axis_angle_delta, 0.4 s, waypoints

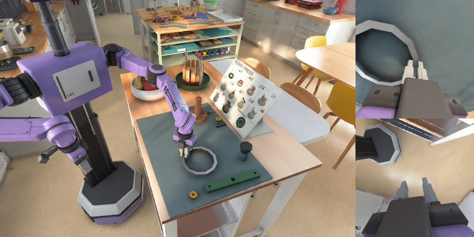R 441 -213 1033, 0 8 -100, 100 0 0, 38. L 652 155 936, 0 0 -100, -97 -23 0, 12. Base. Camera 1042 -345 1674, -50 58 -64, 76 64 -1

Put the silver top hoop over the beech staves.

right position: 0.0 0.0 0.0; rotation: 0.77 0.53 -0.34 0.3
left position: 0.0 0.0 3.6; gripper: 0.0
base: 0.0 0.0 -0.1
